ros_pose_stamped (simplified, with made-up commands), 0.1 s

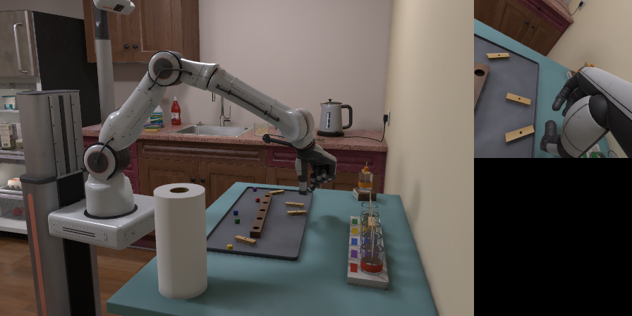R 661 287 78, 3 5 -100, 21 98 5, 11, tips 24 44 155, 25 90 157, 9 62 105, -14 57 94, -30 56 85. Base. Camera 938 -971 486, -39 89 -22, 92 40 0
pose: {position: {x: 0.6605, y: 0.2868, z: 0.0780}, orientation: {x: 0.108, y: 0.994, z: 0.025, w: 0.014}}
gripper: {position: 0.0111}
thumb: {thumb_x: 0.0245, thumb_y: 0.0435, thumb_z: 0.1548}
index: {index_x: 0.0248, index_y: 0.0902, index_z: 0.1566}
middle: {middle_x: 0.0087, middle_y: 0.0618, middle_z: 0.1051}
ring: {ring_x: -0.0139, ring_y: 0.0572, ring_z: 0.0938}
little: {little_x: -0.0301, little_y: 0.0556, little_z: 0.0848}
base: {forward: 0.0000, left: 0.0000, turn_left: 0.000}

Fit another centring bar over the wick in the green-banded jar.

pose: {position: {x: 0.6205, y: 0.3255, z: 0.0599}, orientation: {x: 0.004, y: 0.999, z: 0.041, w: 0.000}}
gripper: {position: 0.0109}
thumb: {thumb_x: 0.0245, thumb_y: 0.0436, thumb_z: 0.1548}
index: {index_x: 0.0248, index_y: 0.0898, index_z: 0.1565}
middle: {middle_x: 0.0086, middle_y: 0.0620, middle_z: 0.1054}
ring: {ring_x: -0.0139, ring_y: 0.0573, ring_z: 0.0940}
little: {little_x: -0.0305, little_y: 0.0555, little_z: 0.0849}
base: {forward: -0.0001, left: 0.0001, turn_left: 0.000}
